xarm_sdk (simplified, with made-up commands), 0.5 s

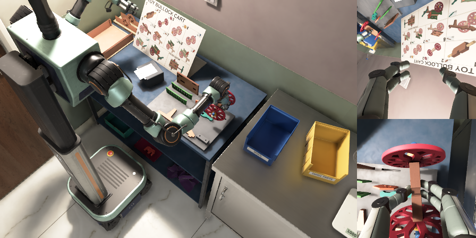R 533 -464 125, 32 7 -94, 14 -99 -2, 11, tips 0 -16 145, 12 13 147, -12 13 146. L 600 176 350, 51 -67 -55, 61 72 -32, 62, tips 0 58 146, 12 -22 146, -12 -21 146. Base. Camera -312 -891 1367, 43 36 -83, 64 -77 0
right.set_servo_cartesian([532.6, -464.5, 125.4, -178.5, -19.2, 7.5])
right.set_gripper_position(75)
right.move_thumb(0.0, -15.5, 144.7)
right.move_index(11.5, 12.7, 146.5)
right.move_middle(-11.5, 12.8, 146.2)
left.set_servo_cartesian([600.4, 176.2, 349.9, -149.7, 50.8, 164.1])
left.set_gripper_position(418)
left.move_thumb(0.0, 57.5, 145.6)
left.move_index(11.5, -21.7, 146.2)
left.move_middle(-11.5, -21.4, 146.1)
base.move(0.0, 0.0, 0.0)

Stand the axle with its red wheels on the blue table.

right.set_servo_cartesian([631.1, -402.0, 116.1, -180.1, -19.3, 3.5])
right.set_gripper_position(0)
right.move_thumb(0.0, 5.7, 134.2)
right.move_index(11.5, -4.4, 138.3)
right.move_middle(-11.5, -2.6, 139.1)
left.set_servo_cartesian([600.3, 176.8, 350.0, -149.5, 50.8, 164.2])
left.set_gripper_position(417)
left.move_thumb(0.0, 58.3, 145.6)
left.move_index(11.5, -22.3, 145.6)
left.move_middle(-11.5, -21.9, 145.6)
